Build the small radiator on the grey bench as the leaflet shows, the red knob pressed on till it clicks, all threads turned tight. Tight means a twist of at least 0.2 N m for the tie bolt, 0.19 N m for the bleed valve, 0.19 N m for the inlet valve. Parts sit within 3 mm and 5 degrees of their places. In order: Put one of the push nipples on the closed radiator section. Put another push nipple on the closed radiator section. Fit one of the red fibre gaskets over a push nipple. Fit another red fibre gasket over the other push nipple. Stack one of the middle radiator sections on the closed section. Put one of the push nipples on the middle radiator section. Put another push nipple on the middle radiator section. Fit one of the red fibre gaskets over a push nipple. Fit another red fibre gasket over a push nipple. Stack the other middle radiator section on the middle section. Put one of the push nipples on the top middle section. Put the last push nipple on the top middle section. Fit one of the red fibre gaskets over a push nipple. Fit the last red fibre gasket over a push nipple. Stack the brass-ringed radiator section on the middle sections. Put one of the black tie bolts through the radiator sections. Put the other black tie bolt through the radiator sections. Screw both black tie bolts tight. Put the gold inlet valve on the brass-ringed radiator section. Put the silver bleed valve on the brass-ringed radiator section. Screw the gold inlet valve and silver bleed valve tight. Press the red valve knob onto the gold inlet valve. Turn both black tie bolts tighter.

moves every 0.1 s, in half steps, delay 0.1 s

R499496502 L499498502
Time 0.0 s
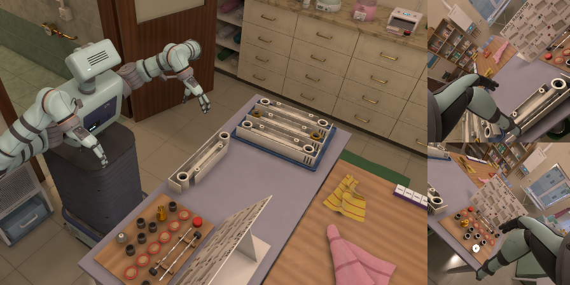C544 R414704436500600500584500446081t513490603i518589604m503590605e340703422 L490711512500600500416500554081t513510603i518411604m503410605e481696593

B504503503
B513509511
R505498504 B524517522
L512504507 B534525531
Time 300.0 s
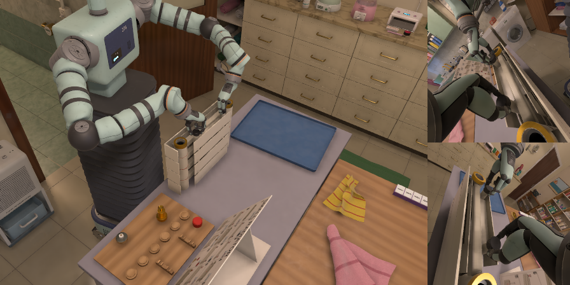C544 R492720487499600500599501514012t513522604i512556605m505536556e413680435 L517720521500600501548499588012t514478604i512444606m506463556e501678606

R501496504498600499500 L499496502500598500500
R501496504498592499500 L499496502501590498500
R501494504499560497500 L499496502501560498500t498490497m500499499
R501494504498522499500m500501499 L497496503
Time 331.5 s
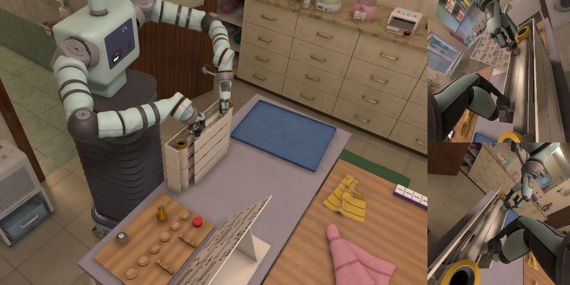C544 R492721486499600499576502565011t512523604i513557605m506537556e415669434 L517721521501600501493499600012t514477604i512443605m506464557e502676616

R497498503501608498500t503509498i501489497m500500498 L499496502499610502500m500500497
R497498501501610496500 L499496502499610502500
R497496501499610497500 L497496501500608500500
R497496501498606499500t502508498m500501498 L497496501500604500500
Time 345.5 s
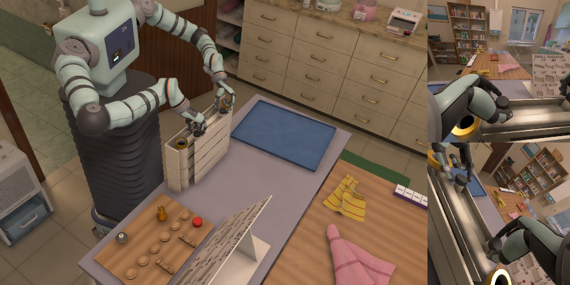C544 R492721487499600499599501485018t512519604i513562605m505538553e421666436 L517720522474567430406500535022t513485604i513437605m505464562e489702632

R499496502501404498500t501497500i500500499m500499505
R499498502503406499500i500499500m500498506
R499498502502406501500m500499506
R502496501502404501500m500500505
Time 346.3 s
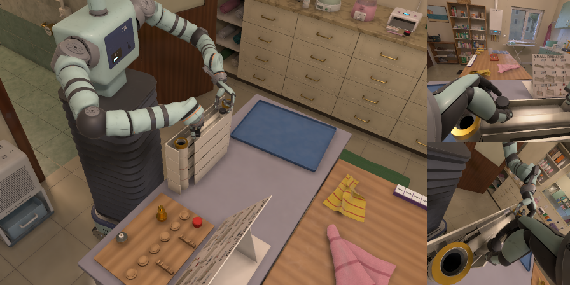C544 R492721486500600500525500597021t513516604i513563605m505537562e420668436 L517720522474567430406500535022t513485604i513437605m505464562e489702632

R497496503500406500500
R499498504500406500500
R499496504498410499500t500503500i500497500
R497496503497442501500t500505500i500491500
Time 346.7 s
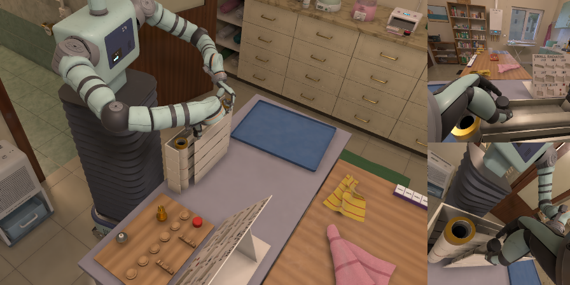C544 R492720486500600501455499589021t513516604i513563605m505537562e434671446 L517720522474567430406500535022t513485604i513437605m505464562e489702632

R497498501497476501500i500494500
R496498499498496499500t500501500i500494500
R496496501498512499500t500501500i500498500
R496496501498552499500t500506499i500495499m500500499
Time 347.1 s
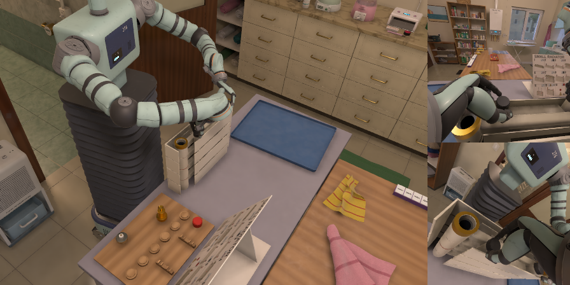C544 R492720486500600500440500580015t513518605i513556606m505537562e440670451 L517720522474567430406500535022t513485604i513437605m505464562e489702632

R497498501498590499500t501510498i501491497m500500497e442502449
R496498499500606500500t501511498i501491497
R496498499500610500500t502512497i501490497m500500497
R496496501501610498500m500500497
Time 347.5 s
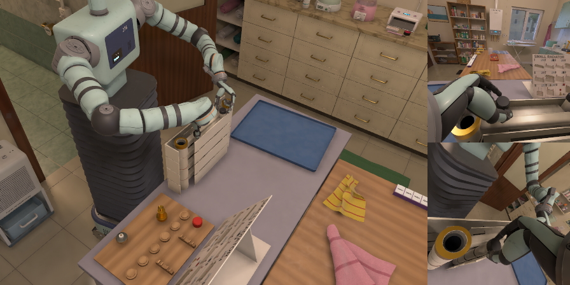C544 R492721486499600499503501600013t511520604i513555605m505537560e428670441 L517720522474567430406500535022t513485604i513437605m505464562e489702632

R496498501501608498500t503511498
R496498501501604498500m500500497
R496496501501602498500
R495498502501598498500
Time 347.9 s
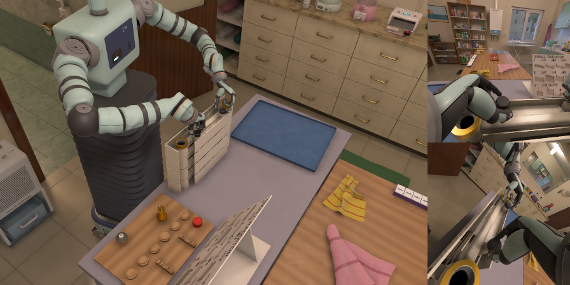C544 R492721486499600499575502567012t511522604i513556605m505537557e415664434 L517720522474567430406500535022t513485604i513437605m505464562e489702632

R495498502500598500500t504508498m500500498
R495496502501602498500
R497496503499606497500
R497496501499610497500t502507499m500501498
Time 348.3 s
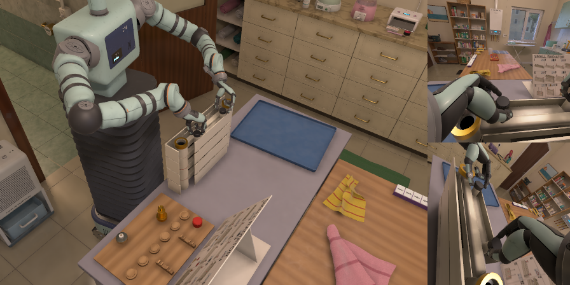C544 R492721486499600500600501496011t513523604i513557605m505537554e416662434 L517721522474567430406500535022t513485604i513437605m505464562e489702632

R495496502499610497500
R495496502499580497500
R497496503496534499500t499506499
hold
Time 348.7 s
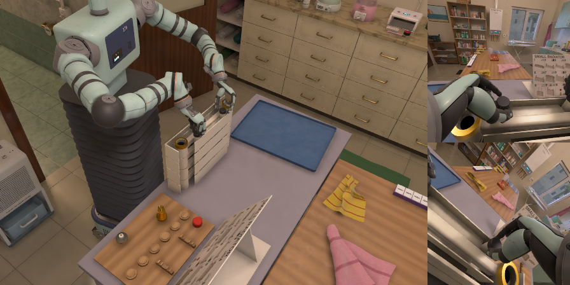C544 R493721486500600500576500435012t514523604i513557605m505538553e430662442 L517721522474567430406500535022t513485604i513437605m505464562e489702632

R494496500500502500500
Rt500507498 L496496501
R495496502500502500500t500503499i501494499
R494496500500506500500t499500500i499500500
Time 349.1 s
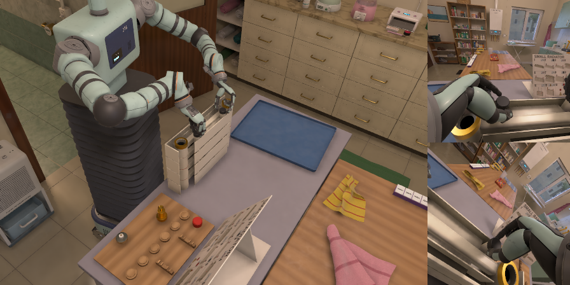C544 R493720486500600500575500434012t513523604i513557605m505538553e431662442 L517720522474567430406500535022t513485604i513437605m505464562e489702632

Rt500499500i500501500
R494496500500498500500t500498500i500501500
R496498501500466500500t500497500i500501500
R497498501500424500500t500496500i500502500e443510462
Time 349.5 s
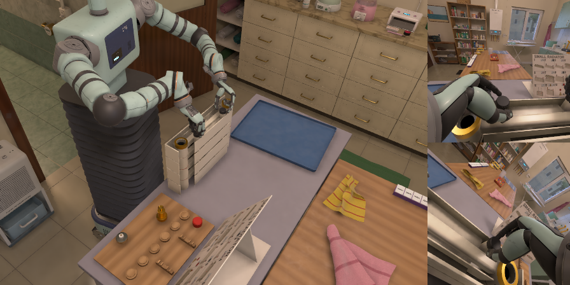C544 R492720486500600500577500436015t513521604i512560606m505538553e431662442 L517720522474567430406500535022t513485604i513437605m505464562e489702632

R496498499500400500500t500495500i500504499m500499504
R498498499500392500500m500498506
R497496501502392501500m500499507
R497496501502396501500i501500500m500500505
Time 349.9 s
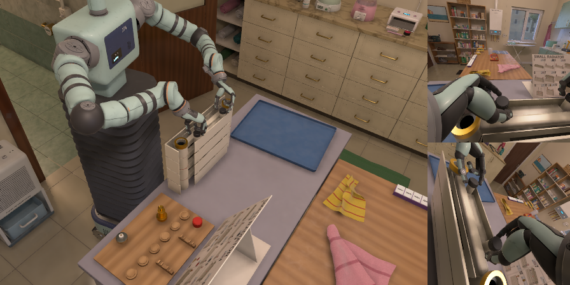C544 R492721486498600499600502506021t513517604i512564605m505536557e418663435 L517720522474567430406500535022t513485604i513437605m505464562e489702632

R500496500503400499500i500499500m500501504
R502496501503402499500
R502496501503402499500
R501496503503396499500
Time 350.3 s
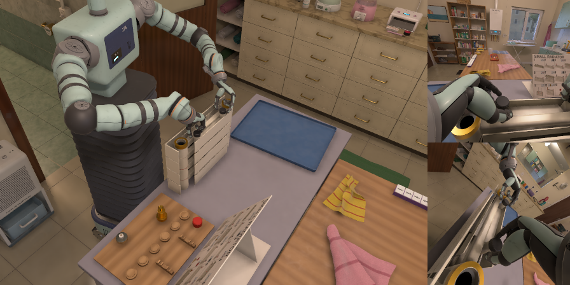C544 R492721486499600499568502573021t513516604i513563605m505537562e415662433 L517720522474567430406500535022t513485604i513437605m505464562e489702632

R499496502503392499500
R497496503500392500500
R498496506500392500500
R498496506500392500500
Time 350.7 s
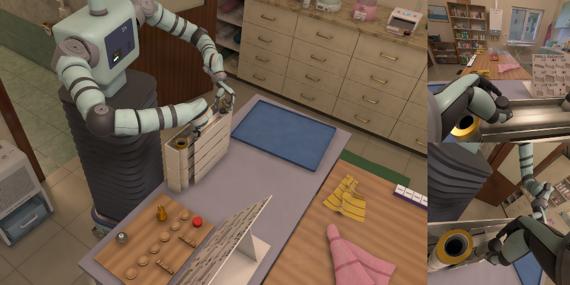C544 R492721486500600500492500600022t513516604i512563605m505537562e426669440 L517720521474567430406500535022t513485604i513437605m505464562e489702632

R497496503497404501500t500504500i500497500
R497496501497442501500t500505500i500491500
R497498501498478499500i500490500
R496496499498498499500t499499500i500496500
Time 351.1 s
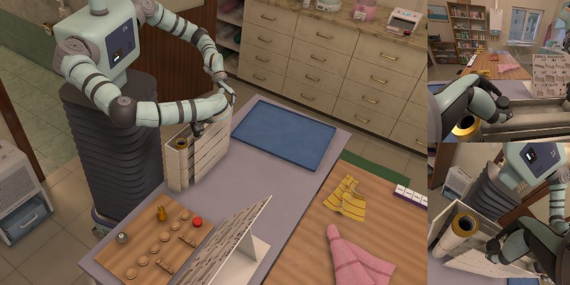C544 R492720486500600501440499580016t513519604i512559605m505537562e439669450 L517720522474567430406500535022t513485604i513437605m505464562e489702632

R496496499498520499500t499500500
R496498501498560499500t500505499i501497499e465496466
R496498501497594501500t501510498i502492498m500500497
R498498499500606500500t501512497i501490497
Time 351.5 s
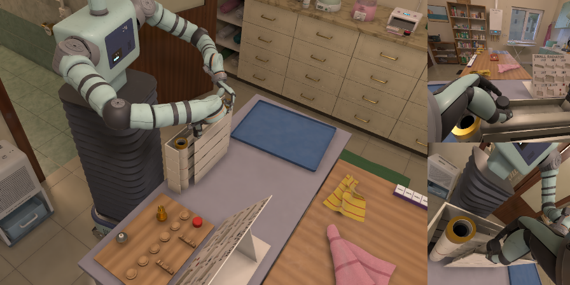C544 R492720486500600499466501594015t512519604i513556605m505537562e436669447 L517720522474567430406500535022t513485604i513437605m505464562e489702632

R498496499501610498500
R496496499501610498500t502510498m500500497
R498498499501608498500
R498498499500604500500t502508499m500500497
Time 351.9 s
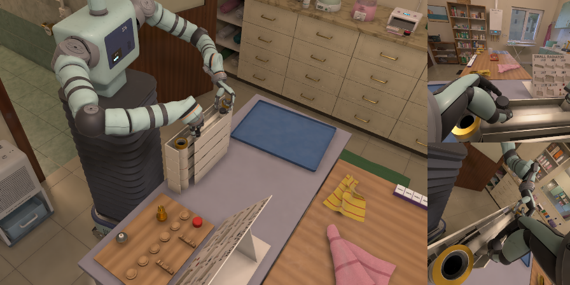C544 R492721486499600499547501588012t512522604i512557605m506537558e420666436 L517720522474567430406500535022t513485604i513437605m505464562e489702632

R496498499500600500500
R496498501501598498500t501507499m500500498
R496498501501598498500
R496496499499604497500m500500498
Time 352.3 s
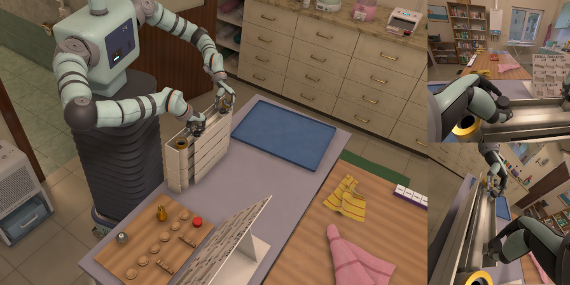C544 R492721487498600500595502531012t512523604i512557605m506537556e415659433 L517720522474567430406500535022t513485604i513437605m505464562e489702632

R496496499499608497500
R496498499499610497500
R496496501499606497500t500505498m500501498
R496496501496572499500
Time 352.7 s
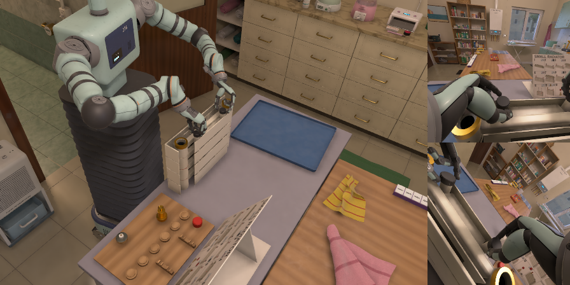C544 R492721486499600501588501452012t513523604i512558605m506537554e424661438 L517720522474567430406500535022t513485604i513437605m505464562e489702632

R494496500496528499500
Rt500506499i502487497
hold
R496496501
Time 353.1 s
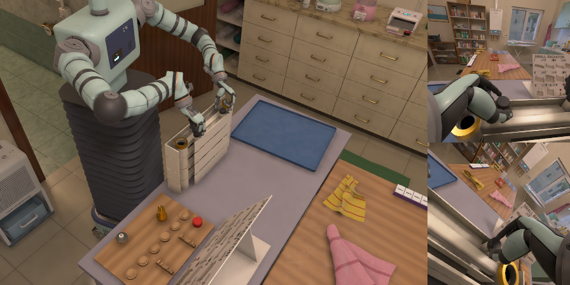C544 R493721486500600500575500434012t513522604i513557605m506538552e431660442 L517721522474567430406500535022t513485604i513437605m505464562e489702632

R496496501500500500500
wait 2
Rt499507498i502489497
R494496500500504500500t500503499i501495499
R492496499500506500500t500499500i499500500
